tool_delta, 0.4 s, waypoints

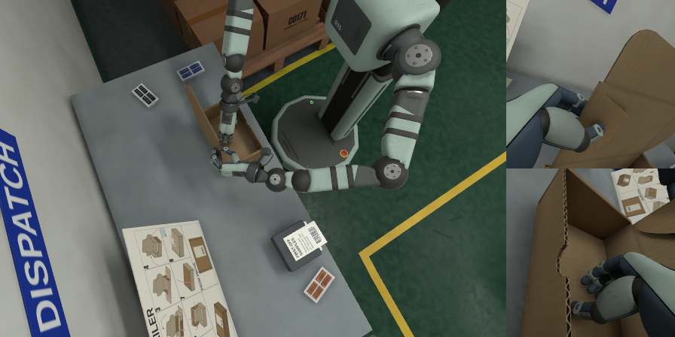R -55 962 438, 0 100 0, -21 0 -98, 23, tips 12 22 105, 19 59 106, 3 56 106, -10 56 102. L -80 815 323, -48 23 85, 87 1 49, 4, tips 13 -35 102, 18 -51 104, 5 -52 104, -10 -52 103. Base. Camera 977, 3 95 31, 100 -3 0

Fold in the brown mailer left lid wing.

R500495512501500500503t500495500i499499500m500500500r500500500 L499503496500500500510t500506500i500494500m500494501r500494499 B500500500
